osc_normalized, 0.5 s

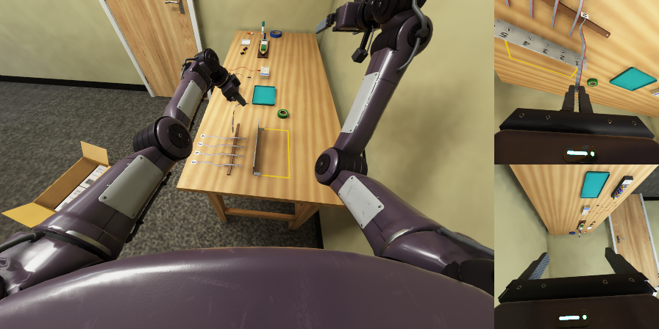R 746 -288 455, 86 7 -50, -5 100 4, 110. L 742 9 205, 12 -56 -82, 97 24 -2, 7. Camera 129 -2 649, 55 -1 -84, -1 -100 0

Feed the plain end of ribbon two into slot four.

[0.002, -0.004, 0.268, 0.000, 0.000, 0.000, -1.00, 0.004, -0.001, 0.276, 0.000, 0.000, 0.000, 0.86]
